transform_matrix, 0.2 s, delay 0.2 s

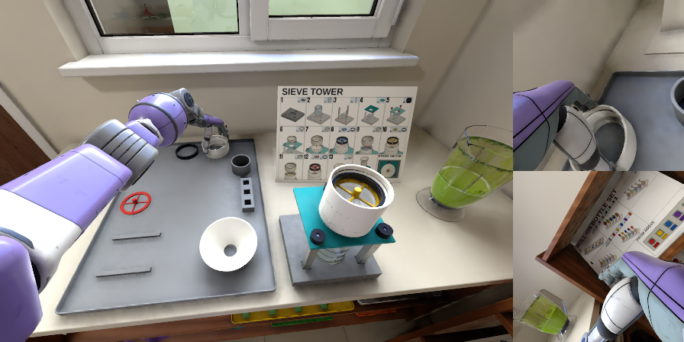R 264 -315 94, 98 21 0, 21 -98 0, 96, tips 15 -12 123, 21 106 124, 4 106 125, -13 107 122. L 689 429 46, 0 0 -100, -98 17 0, 96, tips 16 10 124, 21 -101 125, 4 -102 125, -13 -98 121. Base. Head 24 43. Camera 173 34 499, 66 30 -69, 41 -91 0
right matrix: 0.002 0.209 0.978 0.264 0.000 -0.978 0.209 -0.315 1.000 0.000 -0.002 0.094; gripper: 0.096; thumb: 0.015 -0.012 0.123; index: 0.021 0.106 0.124; middle: 0.004 0.106 0.125; ring: -0.013 0.107 0.122
left matrix: -0.173 -0.985 -0.002 0.689 -0.985 0.173 -0.002 0.429 0.003 0.002 -1.000 0.046; gripper: 0.096; thumb: 0.016 0.010 0.124; index: 0.021 -0.101 0.125; middle: 0.004 -0.102 0.125; ring: -0.013 -0.098 0.121
base: 0.000 0.000 0.000
head: 0.420 0.758

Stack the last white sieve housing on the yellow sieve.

right matrix: 0.001 0.209 0.978 0.264 0.000 -0.978 0.209 -0.315 1.000 0.000 -0.002 0.094
left matrix: -0.251 -0.968 0.003 0.672 -0.968 0.251 0.000 0.395 -0.001 -0.003 -1.000 0.096; gripper: 0.082; thumb: 0.015 -0.008 0.127; index: 0.021 -0.091 0.126; middle: 0.004 -0.093 0.125; ring: -0.012 -0.094 0.122
